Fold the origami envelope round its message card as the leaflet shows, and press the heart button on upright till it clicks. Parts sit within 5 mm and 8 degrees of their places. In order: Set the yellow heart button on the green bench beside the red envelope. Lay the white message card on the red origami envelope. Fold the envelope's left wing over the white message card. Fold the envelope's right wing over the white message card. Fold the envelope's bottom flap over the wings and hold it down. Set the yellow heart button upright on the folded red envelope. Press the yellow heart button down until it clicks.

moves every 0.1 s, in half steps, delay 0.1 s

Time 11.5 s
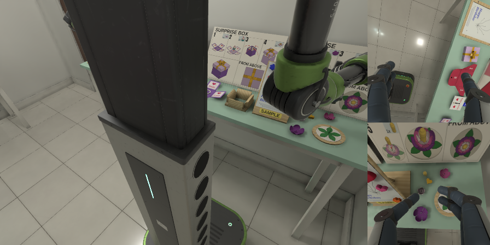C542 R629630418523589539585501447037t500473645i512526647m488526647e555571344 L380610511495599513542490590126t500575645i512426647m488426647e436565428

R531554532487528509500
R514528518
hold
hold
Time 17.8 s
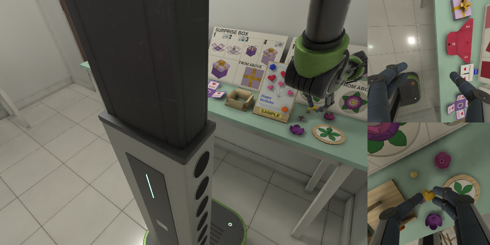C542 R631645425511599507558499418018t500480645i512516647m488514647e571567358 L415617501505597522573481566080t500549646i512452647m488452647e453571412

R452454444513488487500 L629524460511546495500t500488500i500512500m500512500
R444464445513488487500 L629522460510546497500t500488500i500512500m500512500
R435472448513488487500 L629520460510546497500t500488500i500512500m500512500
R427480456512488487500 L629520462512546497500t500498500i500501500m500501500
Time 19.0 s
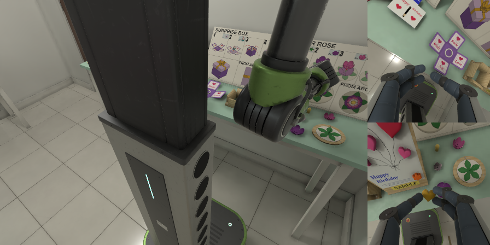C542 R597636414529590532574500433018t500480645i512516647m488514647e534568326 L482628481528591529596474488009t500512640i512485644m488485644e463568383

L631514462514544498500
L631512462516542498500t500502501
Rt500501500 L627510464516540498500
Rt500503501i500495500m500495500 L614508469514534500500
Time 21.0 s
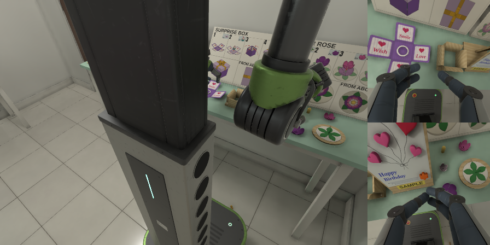C542 R594637417530588536576500435000t500493645i512504646m488503646e533568324 L523632469542586528580479444035t500527645i512475647m488475647e451569387

R587482463507496495500t500490501i500512501m500512501
R585474439507496495500t500482500i500520500m500521500
R574470414507496493500t500482500i500520500m500520500
R558468398507496493500t500488500
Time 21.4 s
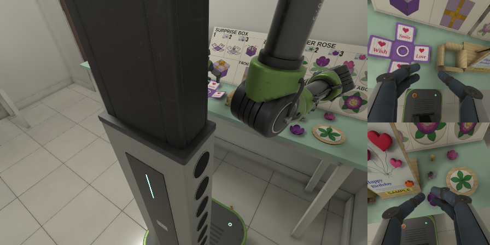C542 R608633410532586540578501437019t500481646i512516647m488516647e533569330 L524632469542586528580479444035t500527645i512475647m488475647e451569387

R539470388507496493500
R523472382507496493500
R507476380507496495500
R495482381507496495500
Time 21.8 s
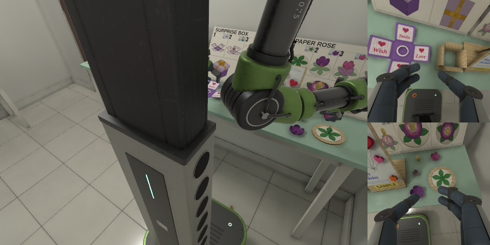C542 R615628391534582546580500440037t500473646i512526647m488526647e528568336 L524632469542586528580479444035t500527645i512475647m488475647e451569387

R484488394507496495500
R480492413505496494500
R484496448502496496500
R491500475500498498500
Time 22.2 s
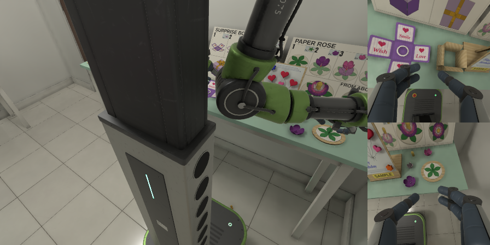C542 R613626373535579550581501442037t500473646i512526647m488526647e523567344 L523632469542586528580479444035t500527645i512475647m488475647e451569387

hold
hold
hold
hold
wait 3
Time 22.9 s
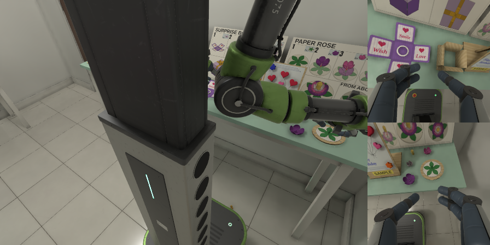C542 R612626372535579550582500442037t500473646i512526647m488526647e523567345 L523632469542586528580479444035t500527645i512475647m488475647e451569387

R498498500
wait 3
R491526491491500507500 L480514520506500501500
R480552482480500514500 L458528537514500502500
R469572470474500517500 L427536544518500504500
R462576464472500519500 L406534534517500506500
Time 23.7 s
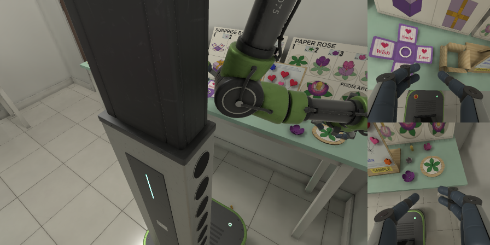C542 R610630371533582547582500442037t500473646i512526647m488526647e523567345 L521634472542586530580481443035t500527645i512475647m488475647e452569387

R460564461472500519500 L392528514513500508500
R464548464474500519500 L386524497507498509500
R477526475480500514500 L383518483505498511500
R487512487 L384514475503498510500
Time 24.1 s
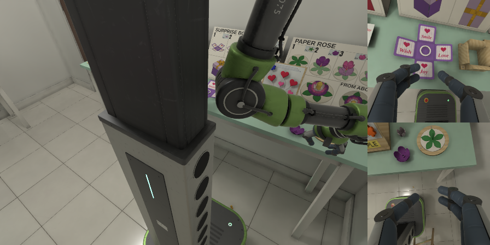C542 R604642364523592532582500442037t500473646i512526647m488526647e523567344 L503639477539584538580489442035t500527645i512475647m488475647e457569384

L385510467503500510500
L388510459501500512500
L391506451498500514500
L396504444492498515500
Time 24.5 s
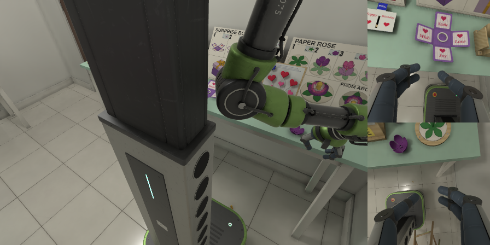C542 R602643363520594528582500442037t500473646i512526647m488526647e523567344 L483641472535585539581494442035t500527645i512475647m488475647e464567380

L410502446488498517500
L429500452486498519500
L455500469
hold
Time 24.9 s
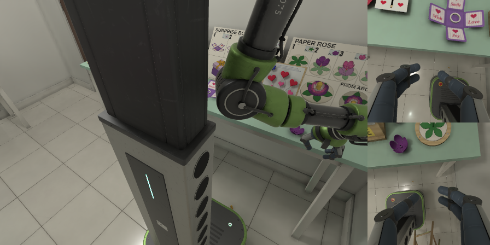C542 R602643363520594528582500442037t500473646i512526647m488526647e523567344 L468642464528589536582498442035t500527645i512475647m488475647e471566379

hold
hold
hold
hold
hold
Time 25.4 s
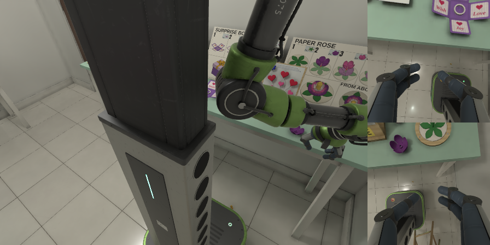C542 R602643363520594528582500442037t500473646i512526647m488526647e523567344 L464642461524591533582500443035t500527645i512475647m488475647e472566378

B500502500
B500508500
B500518500
B500528500
B500537501
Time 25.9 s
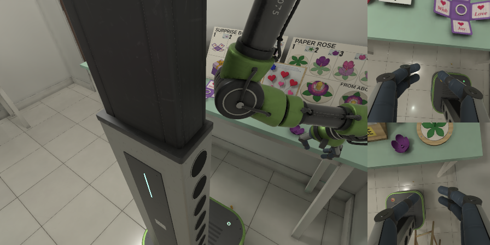C542 R601644363519594528582500442037t500473646i512526647m488526647e520567346 L463642462523591534582500443035t500527645i512475647m488475647e469566380

B500545501
B500552501
B500557501
B500561501
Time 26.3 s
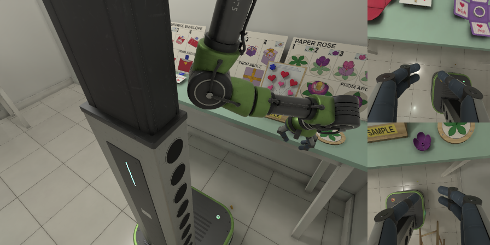C542 R584643375519594528582500443037t500473646i512526647m488526647e505567356 L446642474523591534582500443035t500527645i512475647m488475647e454566391

B500564501
B500567501
B500568501
B500567501
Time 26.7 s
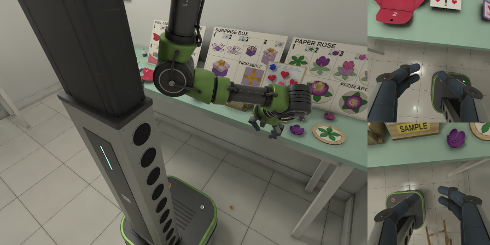C542 R562644391519594528582500443037t500473646i512526647m488526647e483567372 L424642489523591534582500443035t500527645i512475647m488475647e432566406

B500564501
B500561501
B500556501
B500550501
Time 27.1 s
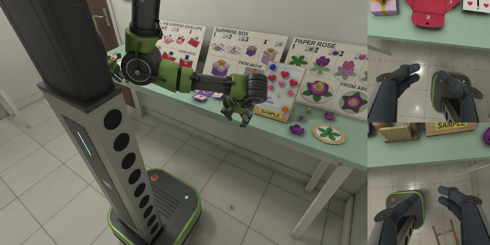C542 R539643408520594528582500443037t500473646i512526647m488526647e461567388 L400642505523591533582500443035t500527645i512475647m488475647e409566422

B500543501
B500535501
B500526500
B500516500
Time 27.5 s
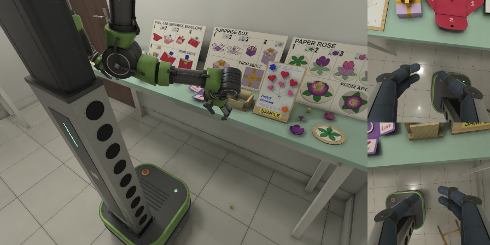C542 R525643418519594528582500443037t500473646i512526647m488526647e445567399 L385642515523591534583500444035t500527645i512475647m488475647e394566433

B500507500
hold
hold
hold
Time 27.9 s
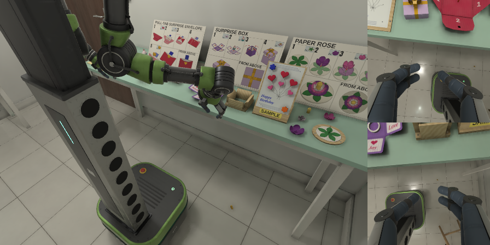C542 R520643421519594528582500443037t500473646i512526647m488526647e442567401 L381642518523591534583500444035t500527645i512475647m488475647e390566435

hold
hold
R522512480505514494500 L476516513502490498500
R553524456509528491500 L457528527504480496500
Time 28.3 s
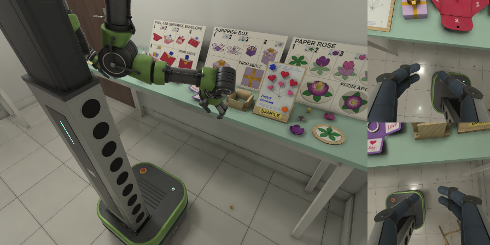C542 R521644421519594528582500443037t500473646i512526647m488526647e442567401 L381642518523591534583500444035t500527645i512475647m488475647e390566435

R582528431512540487500 L437532541506472497500
R595522422514542485500 L426526548508468497500
R591514424514544485500 L418518553508468499500
R578506434512540485500 L416512553508468499500
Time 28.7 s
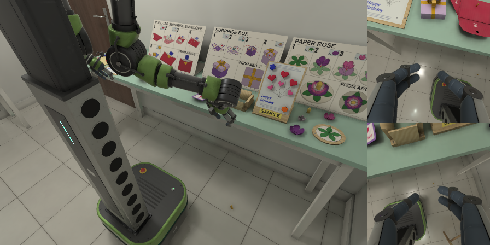C542 R532647411531591529570499428037t500472646i512526647m488526647e449569405 L372647524520590540590500456035t500527645i512475647m488475647e390568443

R549500457507528491500 L422506550508470497500
L433504543506470497500
L457502527504480498500
L478500514
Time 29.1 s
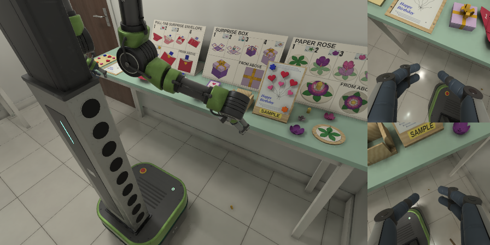C542 R543648403541587528556500417037t500472646i512526647m488526647e455570405 L359649533514587546596500471035t500527645i512475647m488475647e386570451

R500500500
hold
hold
hold
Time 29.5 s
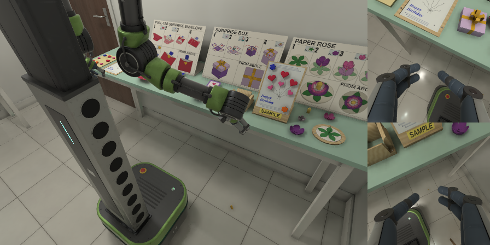C542 R543648403542587527555500417037t500472646i512526647m488526647e455570405 L355649535511587548597500478035t500527645i512475647m488475647e385570452

hold
L500500498
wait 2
R500502498
R500506498 L500504498
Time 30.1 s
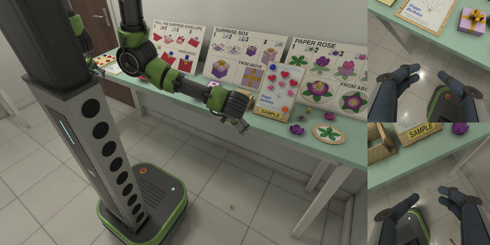C542 R543648403542587527555500417037t500472646i512526647m488526647e455570405 L355649535511587548597500478035t500527645i512475647m488475647e386570452

R500512498e500514500 L498512498e502514498
R500520500e498524502 L498522498e502524498
R498528500e496534502 L498530500e502534498
R498536500e498538502 L500536500e502538498
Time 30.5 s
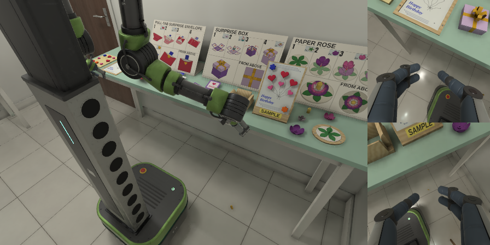C542 R543651403542587527555500417037t500472646i512526647m488526647e455572405 L355651535511587548597500478035t500527645i512475647m488475647e386572452

R500544498e498544502 L500542500e500544500
R500552498e500550500 L500550500e500550500
R500558498e502552500 L500558500e500552502
R500562500e502552500 L500562500e498552502
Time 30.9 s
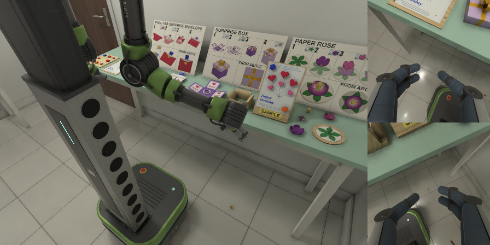C542 R543659403542587527555500417037t500472646i512526647m488526647e455579405 L355659535511587548597500478035t500527645i512475647m488475647e386579452

R500558500e502552500 L498560498e500552502
R500556500e500552500 L498556500e500552500
R500552498e498552500 L498552500e500552500
R498550498e498552502 L500550500e502552498
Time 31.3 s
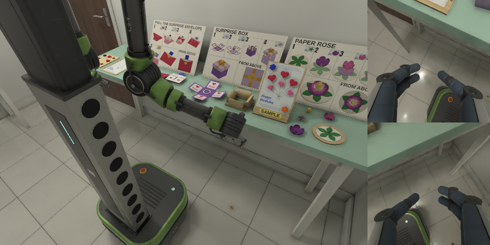C542 R543670403542587527555500417037t500472646i512526647m488526647e456589404 L355670535511587548597500478035t500527645i512475647m488475647e385589452

R498550498e498552502 L500550498e502552498
R498552500e498552502 L500552498e502552498
R500554500e500552500 L500552500e500552500
R500552500e500552500 L500550500e500552500
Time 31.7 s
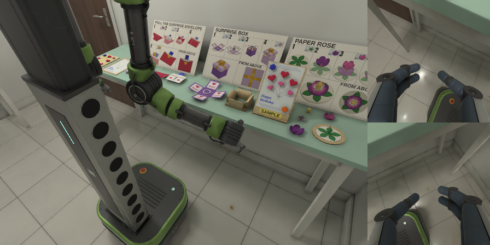C542 R543679403542587527555500417037t500472646i512526647m488526647e456598404 L355679535511587548597500478035t500527645i512475647m488475647e385598452

R500552500e500552500 L498552500e500552500
R500550500e498552502 L498550498e502552500
R500552500e500552500 L498554498e500552500
R500550498e498552500 L500552500e500552500
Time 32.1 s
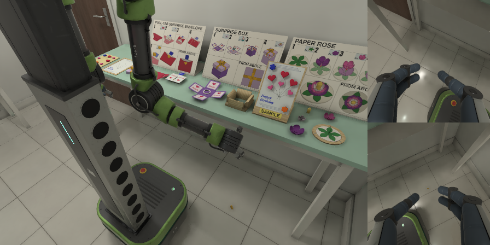C542 R543688403542587527555500417037t500472646i512526647m488526647e456607404 L355688535511587548597500477035t500527645i512475647m488475647e385607452

R500550498e498552502 L500550500e500552498
R500552498e500552500 L500552500e500552500
R498552500e498552500 L500550500e502552498
R500552500e498552502 L500550500e502552498
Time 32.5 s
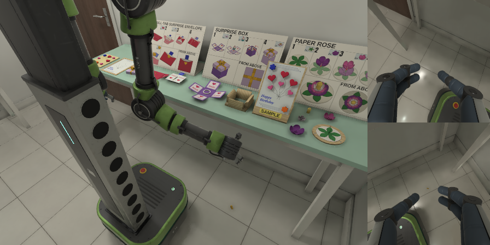C542 R543697403542587527555500417037t500472646i512526647m488526647e456616404 L355698535511587548597500478035t500527645i512475647m488475647e385616452

R500552500e498552500 L500552500e500552500
R500552500e500552500 L500552498e500552500
R500550498e498552502 L498550498e502552500
R500552498e498552502 L498552500e502552500
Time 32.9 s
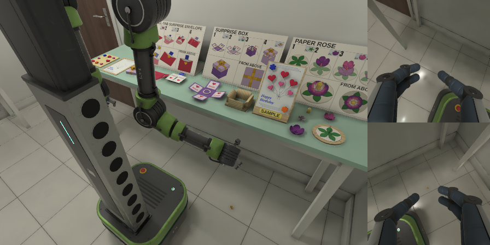C542 R543705403542587527555500417037t500472646i512526647m488526647e456625404 L355706535511587548597500477035t500527645i512475647m488475647e385625452

R500552498e500552500 L500554500e500552500
R498552500e498552500 L500552500e500552500
R500552500e498552502 L500552500e502552498
R498552500e498552502 L500552500e502552498
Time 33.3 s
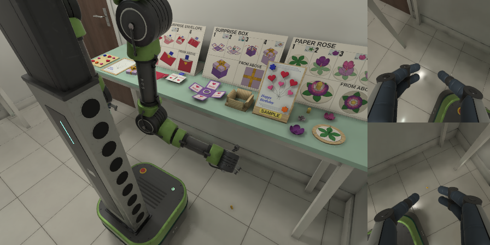C542 R543714403542587527555500417037t500472646i512526647m488526647e456635404 L355715535511587548597500478035t500527645i512475647m488475647e385635452

R500552500e498552500 L500552498e500552500
R500550500e498552500 L500550498e502552500
R500552500e500552500 L498552498e500552500
R500550498e498552500 L498550500e500552500
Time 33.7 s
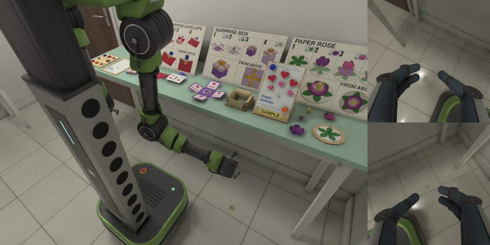C542 R543725403542587527555500417037t500472646i512526647m488526647e456644404 L355725535511587548597500477035t500527645i512475647m488475647e385644452

R500550498e498552502 L500550500e500552500
R500552498e498552500 L500552500e500552500
R500552500e498552500 L500552500e500552500
R500554500e498552500 L500552500e500552500
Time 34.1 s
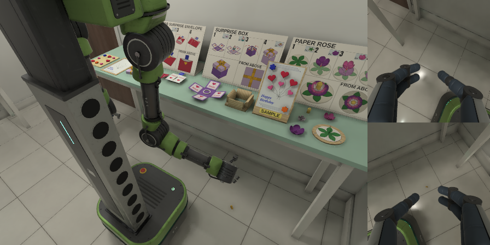C542 R543734403542587527555500417037t500472646i512526647m488526647e456653404 L355734535511587548597500477035t500527645i512475647m488475647e385653452

R500552500e498552500 L500552500e500552500
R498550500e498552502 L500550500e502552498
R498544500e496552502 L500544500e502552498
R500536500e494548503 L498536500e504548496
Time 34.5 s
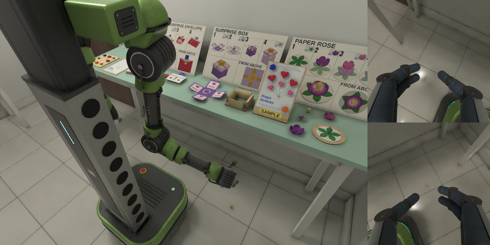C542 R543743403542587527555500417037t500472646i512526647m488526647e456662404 L355743535511587548597500478035t500527645i512475647m488475647e385662452

R500528500e496538502 L498528500e504538496
R500520500e498524502 L500520498e502524498
R500512500e500512500 L500514498e502512498
hold
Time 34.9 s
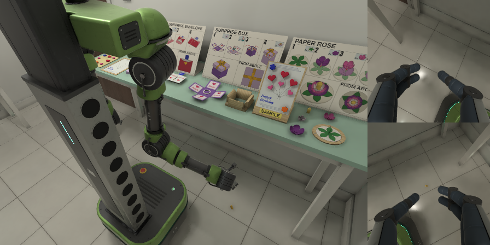C542 R543748403542587527555500417037t500472646i512526647m488526647e455669405 L355748535511587548597500478035t500527645i512475647m488475647e386669452

hold
L500500500
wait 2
R500502498 L500502500
R500508498e500506500 L500506500e500506500
R500514498e498514502 L500514500e500514500
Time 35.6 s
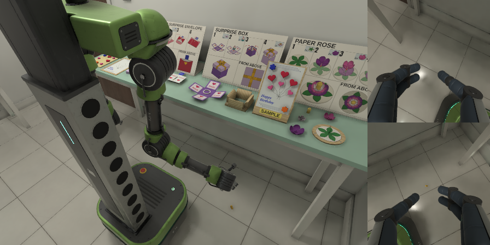C542 R543748403542587527555500417037t500472646i512526647m488526647e455670405 L355749535511587548597500478035t500527645i512475647m488475647e386670452

R498524500e498524502 L500524500e502524498
R498530500e498532502 L500532500e502532498
R500540500e498540502 L500540498e502540498
R500546500e500546500 L500546498e502546500
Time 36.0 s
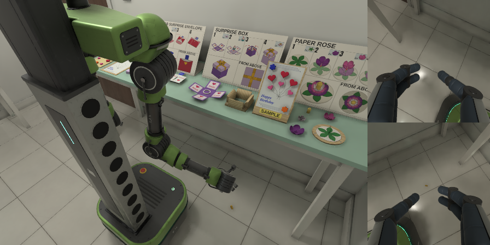C542 R543752403542587527555500417037t500472646i512526647m488526647e455673405 L355752535511587548597500478035t500527645i512475647m488475647e386674452

R500554500e500550500 L498554500e500550500
R500562500e502552500 L498560500e498552502
R500562500e502552498 L498562500e498552504
R500558500e502552500 L500556500e500552502
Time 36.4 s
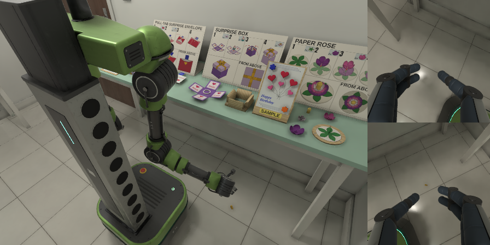C542 R543760403542587527555500417037t500472646i512526647m488526647e455682404 L355760535511587548597500477035t500527645i512475647m488475647e385682452

R500554498e500552500 L500554500e500552500
R500552498e500552500 L500552500e500552500
R500552498e500552500 L500552500e500552500
R500548500e498552502 L500548500e502552498
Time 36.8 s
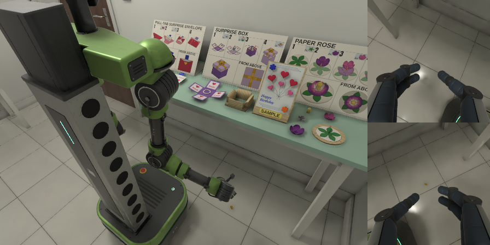C542 R543770403542587527555500417037t500472646i512526647m488526647e456691404 L355770535511587548597500478035t500527645i512475647m488475647e385691452

R500550500e498552502 L500550500e502552498
R500552500e498552502 L500552500e500552500
R498552500e498552502 L500552500e500552500
R500552500e498552500 L498552500e500552500
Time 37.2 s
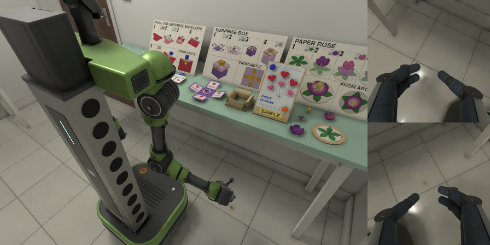C542 R543779403542587527555500417037t500472646i512526647m488526647e456700404 L355779535511587548597500478035t500527645i512475647m488475647e385700452

R500550500e498552502 L500550500e502552500
R500554500e500552500 L500554500e500552500
R500552500e500552500 L500552500e500552500
R500550500e498552502 L500550500e502552500
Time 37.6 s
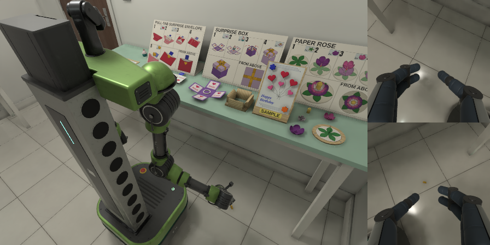C542 R543788403542587527555500417037t500472646i512526647m488526647e456710404 L355789535511587548597500478035t500527645i512475647m488475647e385710452

R500552500e498552500 L500552500e502552500
R500552500e498552502 L500552498e502552498
R500554500e500552500 L500554498e500552500
R500550498e500552500 L498550500e500552500
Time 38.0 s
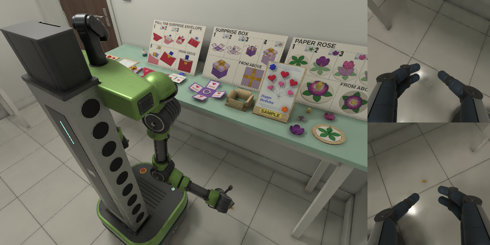C542 R543799403542587527555500417037t500472646i512526647m488526647e456719404 L355799535511587548597500478035t500527645i512475647m488475647e385719452

R500552498e500552500 L500552500e500552500
R500550498e498552502 L500550500e500552500
R500552500e498552502 L500552500e500552500
R500552500e498552502 L500552500e500552500
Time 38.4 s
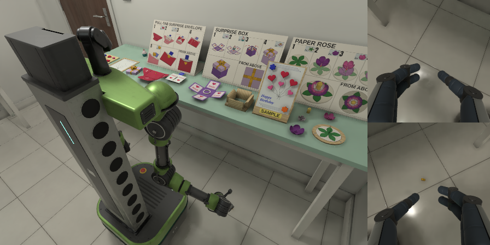C542 R543808403542587527555500417037t500472646i512526647m488526647e456728404 L355808535511587548597500478035t500527645i512475647m488475647e385728452

R500552500e498552500 L500552500e500552500
R500550500e498552502 L500552500e500552500
R500552500e498552500 L500552500e500552500
R500550500e498552502 L500550500e502552498
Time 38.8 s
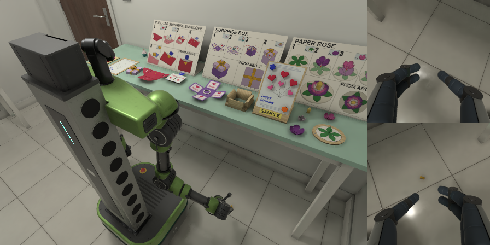C542 R543817403542587527555500417037t500472646i512526647m488526647e456737404 L355817535511587548597500478035t500527645i512475647m488475647e385737452

R500554500e498552500 L500552500e500552500
R500552500e498552502 L500550500e502552500
R500552500e498552502 L500552500e500552500
R500552500e498552502 L498552500e500552500
